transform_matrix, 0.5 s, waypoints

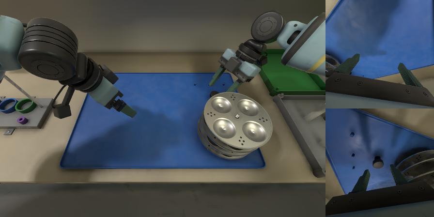R 535 -200 63, -21 38 -90, -87 -49 0, 58. L 446 128 110, 24 -24 -94, 71 71 0, 110. Base. Head 0 56. Camera 192 1 442, 56 0 -83, 0 -100 0
right matrix: 0.442 -0.872 -0.212 0.535 -0.783 -0.490 0.383 -0.200 -0.438 -0.003 -0.899 0.063; gripper: 0.058
left matrix: -0.664 0.709 0.240 0.446 0.667 0.706 -0.239 0.128 -0.339 0.002 -0.941 0.110; gripper: 0.110
base: 0.000 0.000 0.000
head: -0.001 0.971

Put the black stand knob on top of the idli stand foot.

right matrix: 0.442 -0.872 -0.212 0.536 -0.783 -0.490 0.383 -0.198 -0.438 -0.003 -0.899 0.034
left matrix: -0.669 0.702 0.242 0.446 0.661 0.712 -0.237 0.130 -0.339 0.002 -0.941 0.110
